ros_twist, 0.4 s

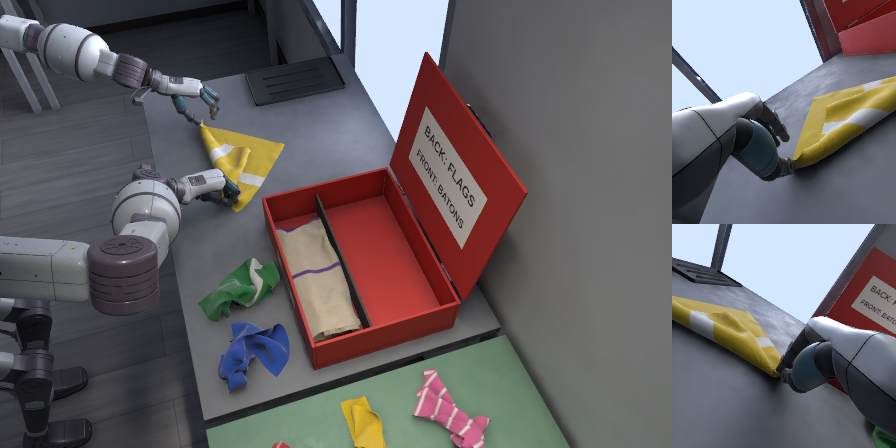R 739 59 29, 33 12 -94, 94 10 34, 0, tips 17 57 150, 29 65 154, 6 66 153. L 749 391 55, 30 -8 -95, -95 7 -31, 32, tips 21 -31 154, 30 -83 155, 6 -83 154. Base. Camera 691 -1050 1254, 20 59 -78, 95 -32 0

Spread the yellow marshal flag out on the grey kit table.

right_twist: {linear: {x: 0.000, y: 0.000, z: 0.000}, angular: {x: 0.00, y: 0.00, z: 0.00}}
right_gripper: {position: 0.000}
right_thumb: {thumb_x: 0.000, thumb_y: 0.000, thumb_z: 0.000}
right_index: {index_x: 0.000, index_y: 0.000, index_z: 0.000}
right_middle: {middle_x: 0.000, middle_y: 0.000, middle_z: 0.000}
left_twist: {linear: {x: 0.069, y: -0.064, z: 0.043}, angular: {x: 0.07, y: 0.10, z: -0.21}}
left_gripper: {position: 0.040}
left_thumb: {thumb_x: 0.000, thumb_y: 0.009, thumb_z: 0.000}
left_index: {index_x: 0.000, index_y: -0.010, index_z: 0.000}
left_middle: {middle_x: 0.000, middle_y: -0.009, middle_z: 0.000}
cmd_vel: {linear: {x: 0.000, y: 0.000}, angular: {z: 0.000}}
